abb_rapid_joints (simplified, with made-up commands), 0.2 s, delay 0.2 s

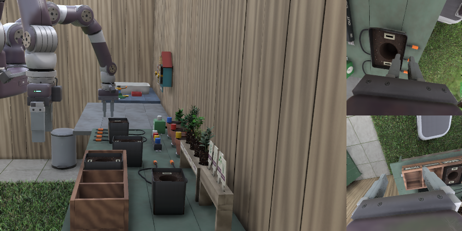R joints 51 22 23 112 0 23 -51, 273 -446 263, 0 1 -100, 0 100 1, 94. L joints 37 53 23 79 0 25 57, 412 451 135, 1 0 -100, -100 -7 -1, 24. Torso joints 866. Base. Camera 454 -1405 495, 15 97 -19, 99 -14 4
T_ROB_R: MoveAbsJ [50.7,22.3,23.1,111.6,0.5,23.5,-51.2], v10, fine, tool0;
T_ROB_R: g_MoveTo 94.0;
T_ROB_L: MoveAbsJ [36.8,53.2,22.8,78.9,0.1,24.7,56.9], v10, fine, tool0;
T_ROB_L: g_MoveTo 23.8;
Set_torso [865.8];
Set_base [0.0,0.0,0.0];

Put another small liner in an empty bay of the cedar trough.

T_ROB_L: MoveAbsJ [36.4,57.0,22.8,76.1,0.0,23.7,58.0], v80, fine, tool0;
Set_base [0.0,0.1,0.0];
